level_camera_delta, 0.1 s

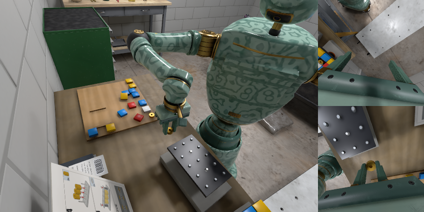R 75 483 410, 0 100 1, -91 0 -42, 26. L 612 368 142, 0 100 0, 92 0 -40, 110. Base. Camera 625, 5 67 74, 100 -7 0

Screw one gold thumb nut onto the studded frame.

R536494459499479500474 L500500500500500500500 B500500500
